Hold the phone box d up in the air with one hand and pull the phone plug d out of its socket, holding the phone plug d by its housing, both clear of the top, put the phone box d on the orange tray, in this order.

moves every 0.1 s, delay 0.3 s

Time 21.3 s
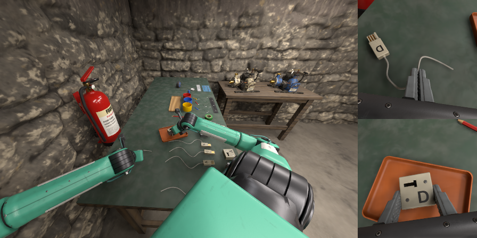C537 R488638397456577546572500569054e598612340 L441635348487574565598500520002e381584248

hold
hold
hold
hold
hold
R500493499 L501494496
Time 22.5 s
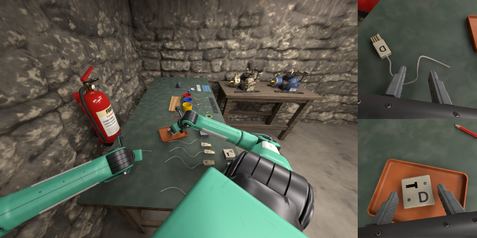C537 R489632396456577546572500569070e599610341 L442630345487574566598500520041e380582247

R511468487 L502467487e497482499
R508478490 L501477491e499487500
R504488495
L500497498
hold
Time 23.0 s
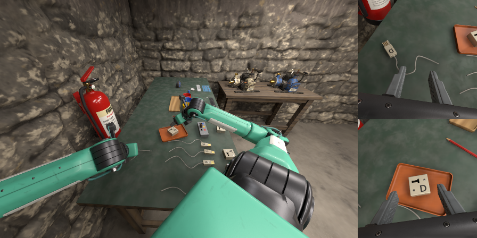C537 R495612390456577546572500569070e604601343 L444610337487574566598500520041e376570246

hold
hold
hold
hold
hold
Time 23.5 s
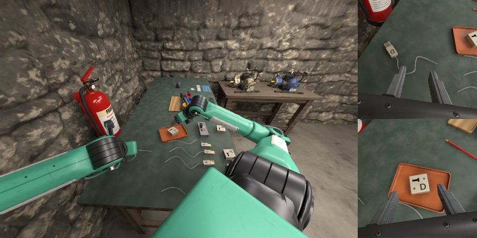C537 R496610389456577546572500569070e604600343 L444608336487575565598500520041e376569245

hold
hold
hold
hold
hold
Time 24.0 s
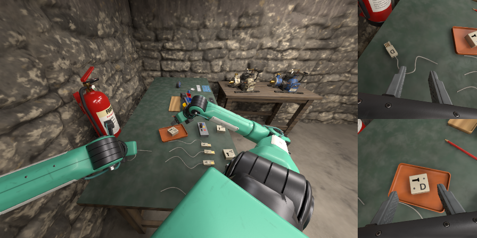C537 R496610389456577546572500569070e604600343 L444608336487574565598500520041e376569245

done
